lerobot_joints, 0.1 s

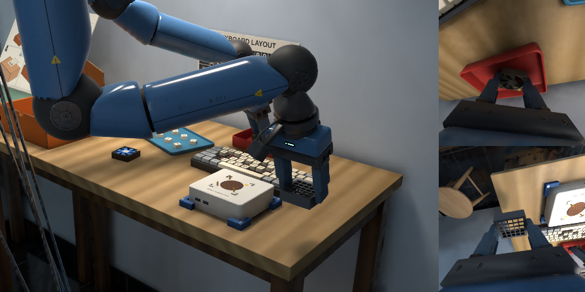R joints 25 -2 108 12 -91 -41, 454 -337 106, 30 10 -95, -31 95 0, 58. L joints -14 39 32 0 -50 0, 691 63 32, 36 -9 -93, 25 97 0, 49. Torso joints 771. Base. Camera -134 -934 491, 53 77 -36, 83 -56 3
{"right_j1.pos": 25.0, "right_j2.pos": -2.4, "right_j3.pos": 107.6, "right_j4.pos": 12.3, "right_j5.pos": -91.4, "right_j6.pos": -41.1, "right_grip.pos": 62, "left_j1.pos": -14.0, "left_j2.pos": 39.3, "left_j3.pos": 32.0, "left_j4.pos": 0.0, "left_j5.pos": -49.7, "left_j6.pos": -0.3, "left_grip.pos": 52, "t1.pos": 770.7, "forward.pos": 0.0, "left.pos": 0.0, "turn_left.pos": 0.0}

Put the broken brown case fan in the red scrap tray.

{"right_j1.pos": 25.0, "right_j2.pos": -2.4, "right_j3.pos": 107.6, "right_j4.pos": 12.3, "right_j5.pos": -91.5, "right_j6.pos": -41.2, "right_grip.pos": 46, "left_j1.pos": -14.0, "left_j2.pos": 42.3, "left_j3.pos": 24.0, "left_j4.pos": 0.0, "left_j5.pos": -44.9, "left_j6.pos": -0.3, "left_grip.pos": 64, "t1.pos": 770.7, "forward.pos": 0.2, "left.pos": -0.1, "turn_left.pos": 0.0}
